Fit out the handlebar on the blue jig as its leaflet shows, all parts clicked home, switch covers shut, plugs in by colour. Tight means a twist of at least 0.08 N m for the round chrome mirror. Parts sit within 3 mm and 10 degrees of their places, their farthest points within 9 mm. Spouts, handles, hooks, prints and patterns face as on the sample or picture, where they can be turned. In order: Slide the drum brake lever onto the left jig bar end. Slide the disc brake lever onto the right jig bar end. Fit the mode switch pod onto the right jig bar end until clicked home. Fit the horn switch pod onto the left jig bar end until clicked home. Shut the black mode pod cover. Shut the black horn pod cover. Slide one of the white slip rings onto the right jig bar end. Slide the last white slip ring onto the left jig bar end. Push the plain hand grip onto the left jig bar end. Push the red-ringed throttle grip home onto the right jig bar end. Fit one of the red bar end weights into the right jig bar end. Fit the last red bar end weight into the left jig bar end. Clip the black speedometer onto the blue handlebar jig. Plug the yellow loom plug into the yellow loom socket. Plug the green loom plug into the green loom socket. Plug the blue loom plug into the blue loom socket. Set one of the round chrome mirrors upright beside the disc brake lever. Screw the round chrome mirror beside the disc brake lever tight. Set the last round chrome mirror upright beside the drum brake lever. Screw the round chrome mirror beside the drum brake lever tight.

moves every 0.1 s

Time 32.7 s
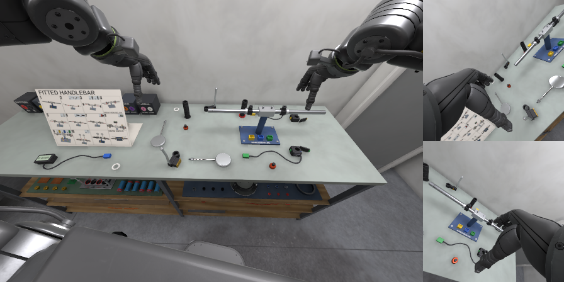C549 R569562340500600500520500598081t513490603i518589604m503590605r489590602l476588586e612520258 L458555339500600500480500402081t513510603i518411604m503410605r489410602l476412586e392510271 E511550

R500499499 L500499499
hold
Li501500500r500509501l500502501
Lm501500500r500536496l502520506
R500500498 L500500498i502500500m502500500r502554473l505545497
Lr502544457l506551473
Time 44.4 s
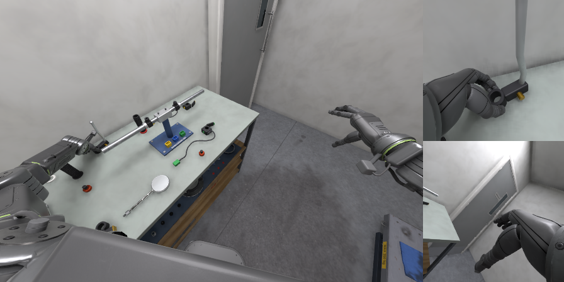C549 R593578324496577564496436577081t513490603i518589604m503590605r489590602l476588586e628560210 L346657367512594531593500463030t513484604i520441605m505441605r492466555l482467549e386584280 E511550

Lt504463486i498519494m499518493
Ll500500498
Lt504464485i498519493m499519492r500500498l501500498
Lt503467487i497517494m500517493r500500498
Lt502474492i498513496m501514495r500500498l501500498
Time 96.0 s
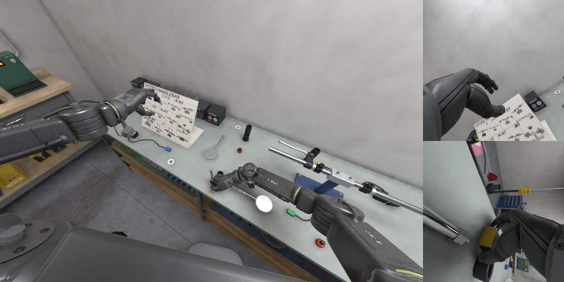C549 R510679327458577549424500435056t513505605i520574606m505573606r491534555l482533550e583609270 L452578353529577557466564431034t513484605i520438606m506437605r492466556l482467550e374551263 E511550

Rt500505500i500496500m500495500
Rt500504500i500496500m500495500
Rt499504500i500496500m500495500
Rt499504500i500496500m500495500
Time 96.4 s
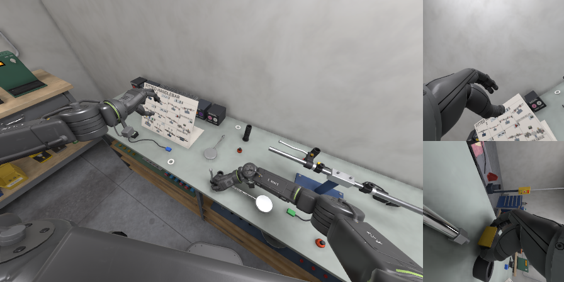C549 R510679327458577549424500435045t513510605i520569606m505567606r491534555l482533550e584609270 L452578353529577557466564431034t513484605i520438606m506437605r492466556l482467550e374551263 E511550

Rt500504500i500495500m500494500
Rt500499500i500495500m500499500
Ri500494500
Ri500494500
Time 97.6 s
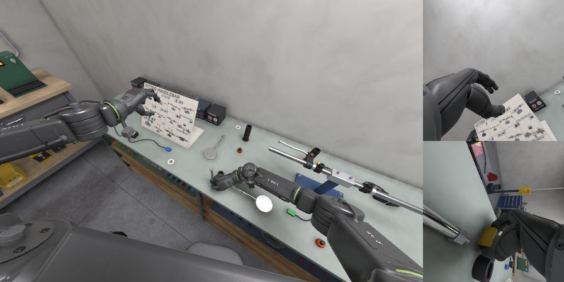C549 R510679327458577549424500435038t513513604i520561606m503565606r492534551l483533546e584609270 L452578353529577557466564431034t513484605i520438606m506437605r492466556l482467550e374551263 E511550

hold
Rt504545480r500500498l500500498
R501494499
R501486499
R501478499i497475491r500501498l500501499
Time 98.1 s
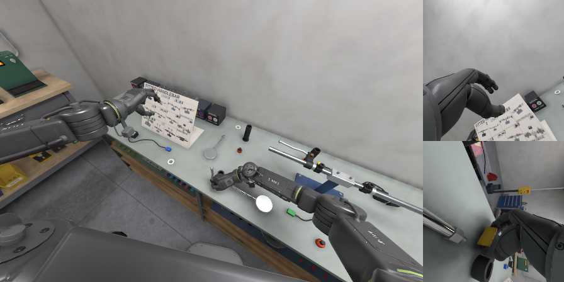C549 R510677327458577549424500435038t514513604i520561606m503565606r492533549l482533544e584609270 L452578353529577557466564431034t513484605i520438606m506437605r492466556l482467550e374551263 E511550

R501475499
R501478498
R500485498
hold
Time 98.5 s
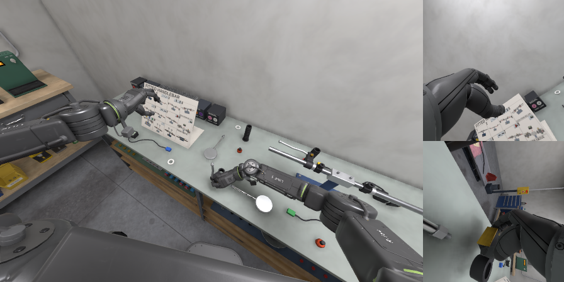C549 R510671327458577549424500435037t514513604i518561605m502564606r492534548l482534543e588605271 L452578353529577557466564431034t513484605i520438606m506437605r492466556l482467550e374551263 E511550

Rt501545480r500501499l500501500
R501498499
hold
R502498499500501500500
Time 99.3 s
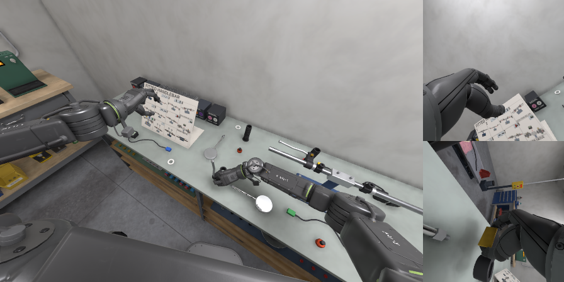C549 R513667327459579546418491443037t510513604i519561605m506566606r492536547l482535543e591604270 L452578353529577557466564431034t513484605i520438606m506437605r492466556l482467550e374551263 E511550

R519479503485516509500
R519479503485516509500i498477492
R519479503485516509500
R520480503485516509500t509544481m497472487
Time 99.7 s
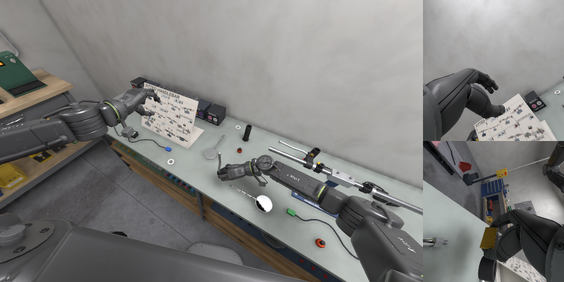C549 R519660328458582539411473462037t506514604i521560605m507566607r492536547l482535543e596603266 L452578353529577557466564431034t513484605i520438606m506437605r492466556l482467550e374551263 E511550

R520479503485517509500
R520479503485517509500t511544481m498471487
R519479503485516509500
R520480503485516509500
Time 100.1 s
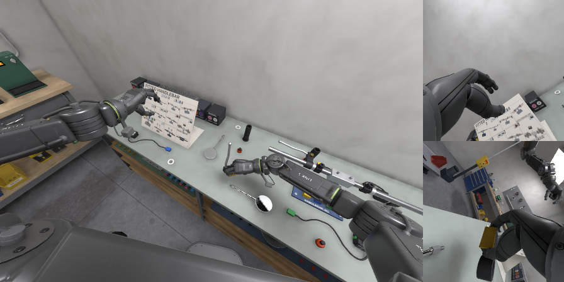C549 R526654329457584533410459486035t508514604i522560605m512562605r492536547l482535543e601601263 L452578353529577557466564431034t513484605i520438606m506437605r492466556l482467550e374551263 E511550

R520480503485516509500t510545480i496477492m493477490
R520479503485516509500
R520479503485516509500t512545480i495477492m493477489
R520479503485516509500
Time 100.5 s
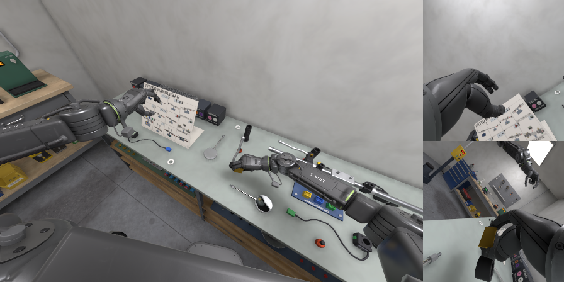C549 R532647331453585526414449511036t511513604i521560605m509562605r492536547l482535543e606598259 L452578353529577557466564431034t513484605i520438606m506437605r492466556l482467550e374551263 E511550

R519480503485516509500
R518480503485516509500
R516483503487514507500
R513486502490511506500t505546479m496479491
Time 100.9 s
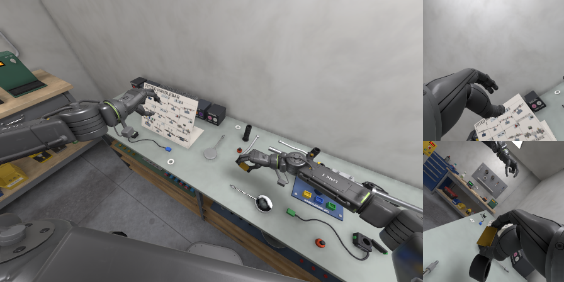C549 R538641332449584520423445534036t515513605i520561605m508561605r492536547l482535543e611595255 L452578353529577557466564431034t513484605i520438606m506437605r492466556l482467550e374551263 E511550

R508491500
hold
hold
hold
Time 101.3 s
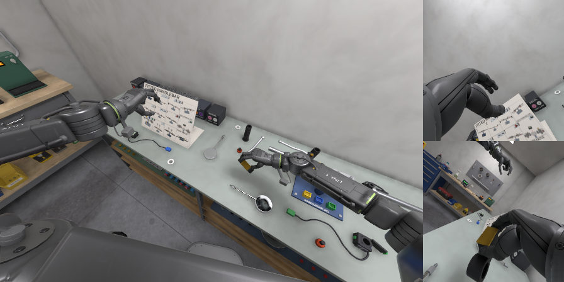C549 R539640332448583520426445539035t517513605i519561605m504560605r492536547l482535543e612593254 L452578353528577557466564431034t513484605i520438606m506437605r492466556l482467550e374551263 E511550

R501499499500500500500t501546479m500481491
hold
B499497499
Rt500546479 B496489496
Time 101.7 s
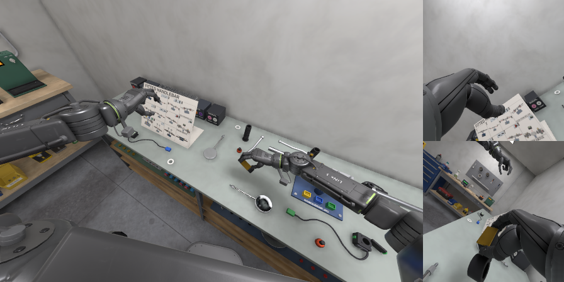C549 R540640332448583519426445539036t516513605i519561605m505560605r492536547l482535543e612593254 L452578353529577557466564431034t513484605i520438606m506437605r492466556l482467550e374551262 E511550

B493478492
B489467487
B485457484
B482449481
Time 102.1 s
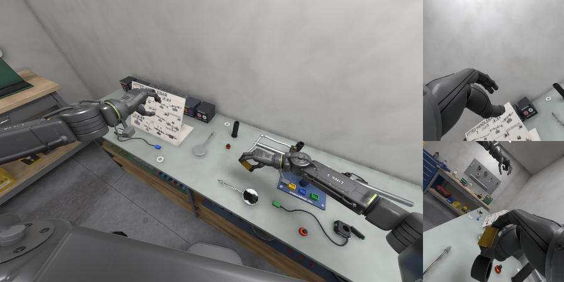C550 R540640331448583519426445539036t512513604i519561605m506561605r492536547l482535543e611593255 L453578352529577557466564431034t513484605i520438606m506437605r492466556l482467550e372551263 E511550

B480443479
B478439477
B478438476
B478439476
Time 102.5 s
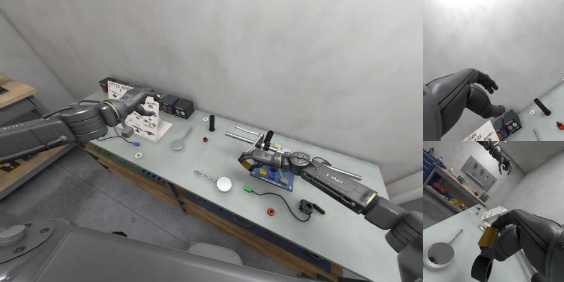C549 R539640332448583519426445539036t512513604i519561605m506561605r492536547l482535543e609593257 L452578353528577557466564431034t513484605i520438606m506437605r492466556l482467550e370551263 E511550

B479442478
B481447480
B485454483
B488463486
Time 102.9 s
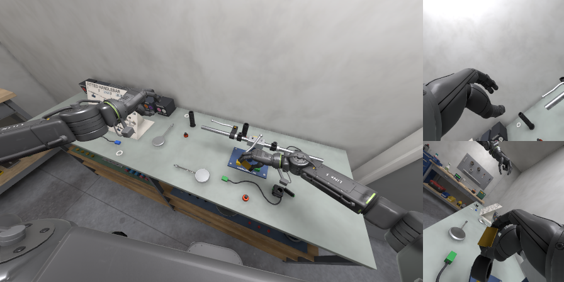C549 R539640333448583520426444539036t512513604i519561605m506561605r492536547l482535543e609593257 L451578353528577557465564431034t513484605i520438606m506437605r492466556l482467550e370551264 E511550

R496499500 B491474490
B495486494
B499494497
B501491497
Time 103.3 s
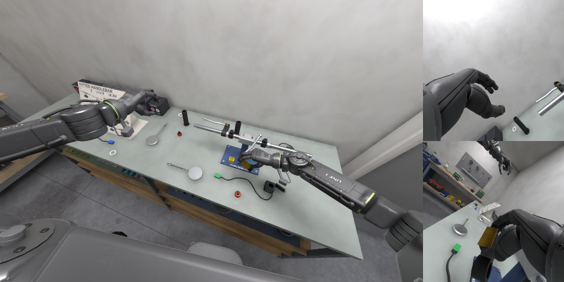C549 R539640332448583519426445539036t512513604i519561605m506561605r492536547l482535543e611594255 L451578353528577557466564431034t513484605i520438606m506437605r492466556l482467550e373551263 E511550

B501481494
B502469489
B503458485
B503450482
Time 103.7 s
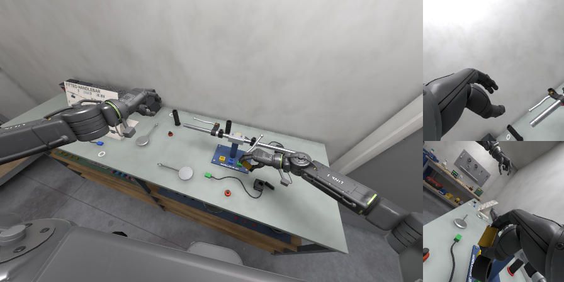C549 R541640332448583519426445539036t512513604i519561605m506561605r492536547l482535543e611593254 L453578352529577557466564431034t513484605i520438606m506437605r492466556l482467550e373552263 E511550

B503444481
B503439479
B504437478
B504437478
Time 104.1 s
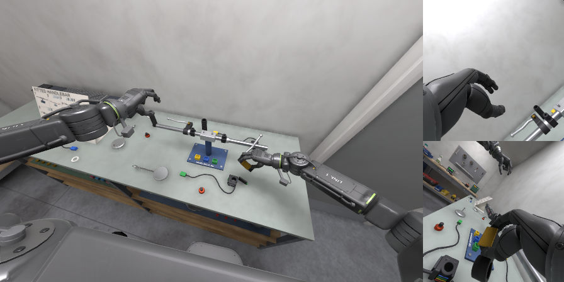C549 R539640332448583519426445539036t512513604i519561605m506561605r492536547l482535543e609593255 L452578353529577557466564431034t513484605i520438606m506437605r492466556l482467550e371551262 E511550

B504439478
B503442479
B503447481
B503455484
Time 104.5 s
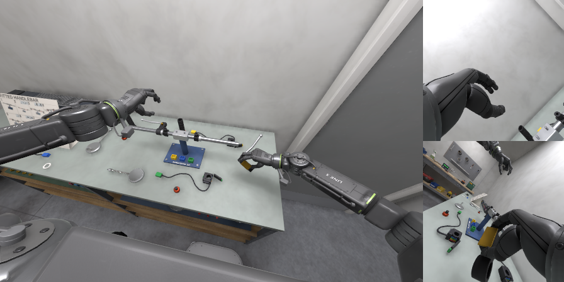C549 R539640332448583519426445539036t512513604i519561605m506561605r492536547l482535543e608593255 L451578353528577557465564431034t513484605i520438606m506437605r492466556l482467550e370551262 E511550

B502465488
B501475491
B501486495
hold
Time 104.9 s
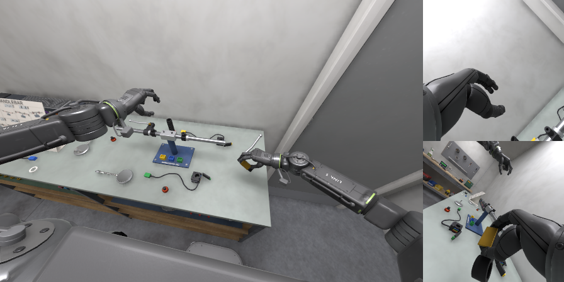C549 R538640332448583519426445539036t512513604i519561605m506561605r492536547l482535543e610593255 L451578353528577557465564431034t513484605i520438606m506437605r492466556l482467550e372551263 E511550

hold
hold
hold
hold
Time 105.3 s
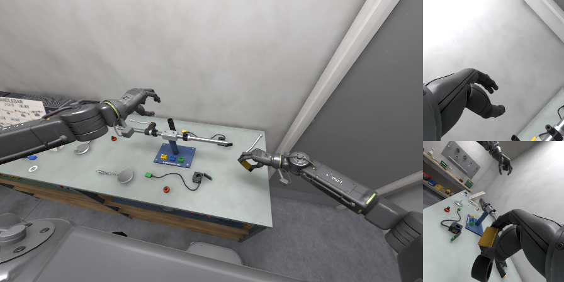C549 R539640332448583519426445539036t512513604i519561605m506561605r492536547l482535543e613593254 L452578353529577557466564431034t513484605i520438606m506437605r492466556l482467550e375551263 E511550

hold
hold
hold
hold
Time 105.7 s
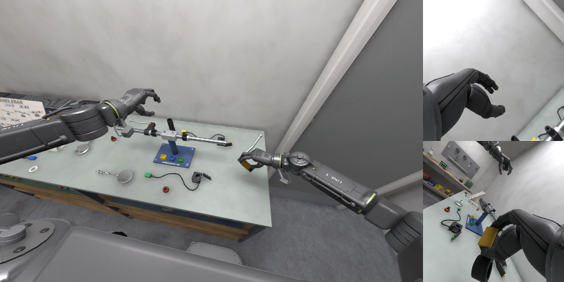C549 R539640332448583519426445539036t512513604i519561605m506561605r492536547l482535543e612593254 L452578353528577557466564431034t513484605i520438606m506437605r492466556l482467550e374551263 E511550

hold
hold
hold
R499498505497504502500
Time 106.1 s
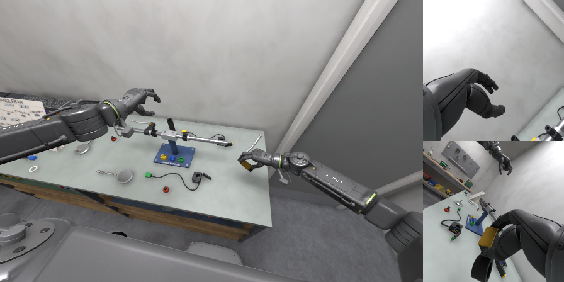C549 R539640332448583519426445539036t512513604i519561605m506561605r492536547l482535543e612593254 L452578353528577557466564431034t513484605i520438606m506437605r492466556l482467550e374551263 E511550

R497497512493508504500
R495496518488512507500
R495495522486515508500
R495495524485516508500
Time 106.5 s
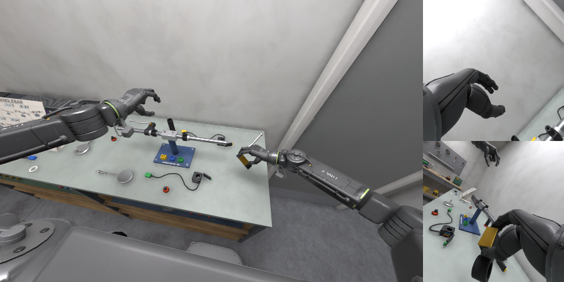C549 R538639338444581516437446556036t512513604i519561605m506561605r492536547l482535543e611593257 L452578353528577557466564431034t513484605i520438606m506437605r492466556l482467550e374551263 E511550

R494495524485517508500
R495495525485517508500
R494495524485517509500
R495495524485516508500
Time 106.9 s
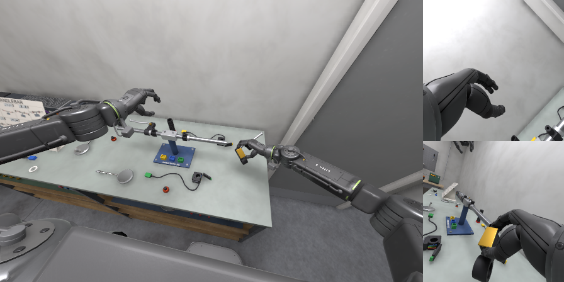C549 R535638347438578513455452576036t511513604i519561605m506561605r492536547l482535543e608592263 L452578353528577557466564431034t513484605i520438606m506437605r492466556l482467550e374551263 E511550

R494495524486516508500
R495495524486517508500
R494495524485517508500
R495495524485517508500
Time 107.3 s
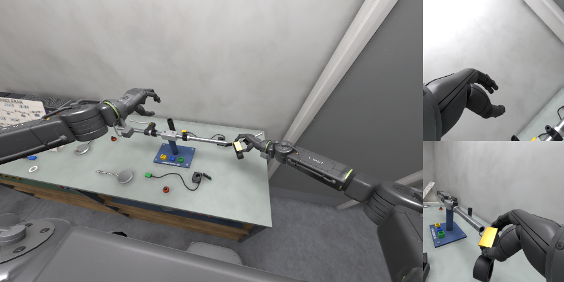C549 R533637355433573512475463590036t511513604i519561605m506561605r492536547l482535543e605588269 L452578353528577557466564431034t513484605i520438606m506437605r492466556l482467550e374551263 E511550

R494495524485516508500
R495495524485516508500
R494495524485516509500
R494495523485517508500
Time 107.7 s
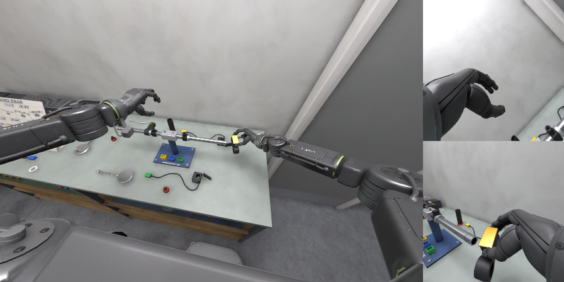C549 R531636364428568512496479598036t510513604i519561605m506562605r492536547l482535543e601582277 L452578352528577557466564431034t513484605i520438606m506437605r492466556l482467550e374551263 E511550

R494496522486516508500
R496496519488514506500
R497496515490511505500
R499496509494507503500
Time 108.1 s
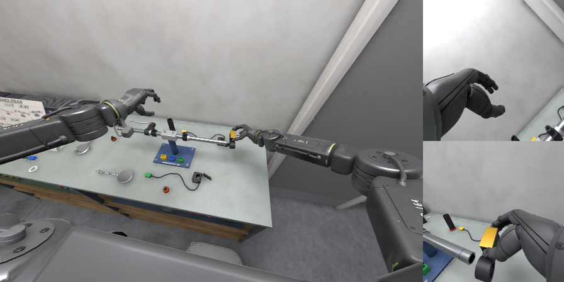C549 R529635370425564514512493599036t509514604i519561605m506562605r492536547l482535543e596576284 L452578352528577557466564431034t513484605i520438606m506437605r492466556l482467550e374551262 E511550

R500497504t509545480i498477492
hold
hold
hold
R501499498500500500500
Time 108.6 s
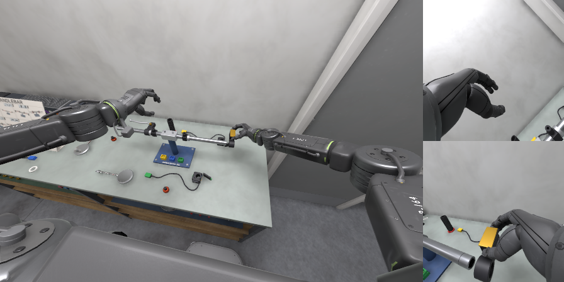C549 R529634371424564515514494599036t510513604i520561605m506562605r492536547l482535543e595574286 L452578352528577557466564431034t513484605i520438606m506437605r492466556l482467550e374551262 E511550

hold
R500499497
Rt509545480m498478492
hold
hold
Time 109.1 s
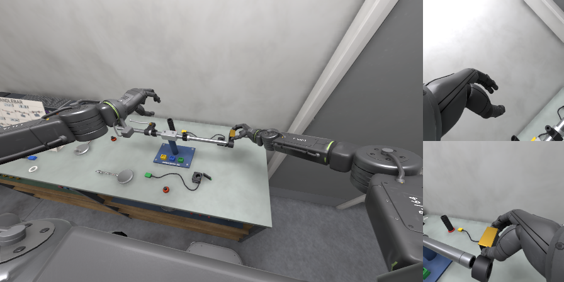C549 R529634371424564514514495599036t513513604i519561605m503561605r492536547l482535543e595574285 L452578352529577557466564431034t513484605i520438606m506437605r492466556l482467550e374551262 E511550

hold
R501498499498501499500t506546479i499476492m501481492
R501497499495503497500
R499496500494503497500
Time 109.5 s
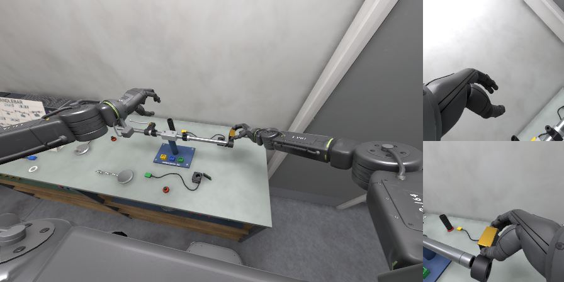C549 R529634371426565514516497599036t514513604i522561605m505561605r492536547l482535543e594572287 L452578352528577557466564431034t513484605i520438606m506437605r492466556l482467550e374551262 E511550

R497497500495503497500
R496498500t505546479i496477492m499479491e491492508
R495498500e493497505
R495498500e494501504
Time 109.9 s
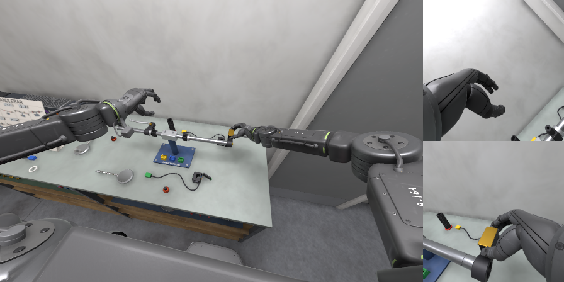C549 R527634372427567513518501598036t513513604i521561605m505561605r492536547l482535543e592567289 L452578352529577557466564431034t513484605i520438606m506437605r492466556l482467550e374551262 E511550

R494498500e494499503
R493498500e493501504
R493498499e494500503
R493498499e494500503
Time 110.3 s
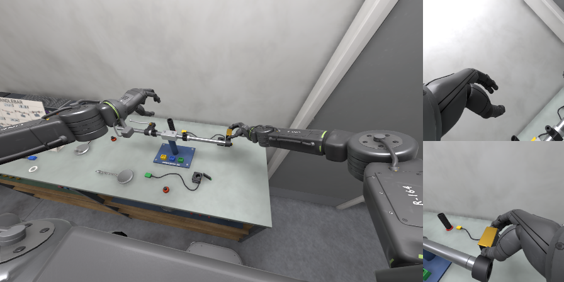C549 R525634372427567513518500598036t512513604i520561605m505561605r492536547l482535543e590568290 L452578352528577557466564431034t513484605i520438606m506437605r492466556l482467550e374551262 E511550

R494498499e494502504
R494499500
R494499500
R495499499
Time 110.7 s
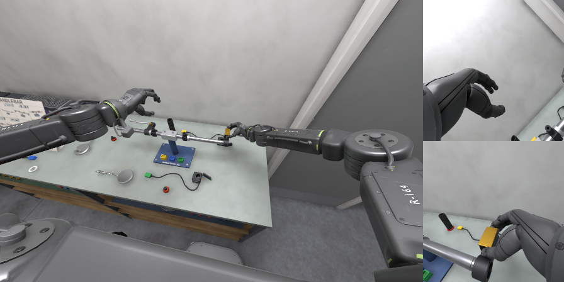C549 R523634373427567513518500598036t512513604i520561605m505561605r492536547l482535543e589568291 L452578352529577557466564431034t513484605i520438606m506437605r492466556l482467550e374551262 E511550

hold
hold
hold
L510510499502501506500t500499500i500503500m500501500
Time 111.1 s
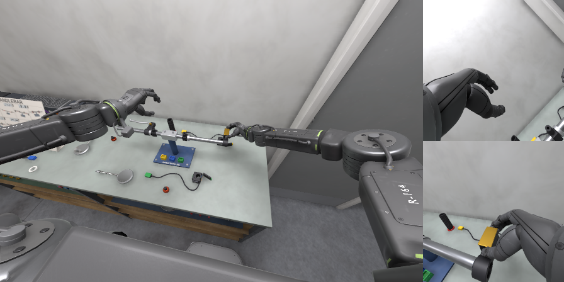C549 R522634373427567513518500598036t512513604i520561605m505561605r492536547l482535543e588568291 L452578352528577557465564431034t513484605i520438606m506437605r492466556l482467550e374551262 E511550

L519521501504502512500t500495500i500505500m500505500
R501498499 L528532501506504517500
L533537501507504520500t501488498i499506499m500505499r500500499
L538537497509505521500t500499500i500501500m500502500r500499500
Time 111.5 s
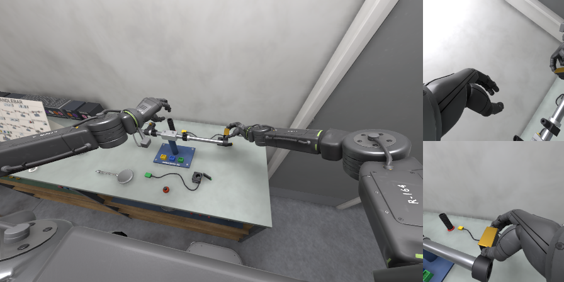C549 R522634373427567513518500598036t512513604i520561605m505561605r492536547l482535543e588568291 L460589353516577562451560437020t513476604i520444605m505443605r492466555l482467550e377560271 E511550

L541534492510505521500t500501500r500500501
L545530485512506521500r500500501
L547525481513506520500i500499500
L548521477514506519500
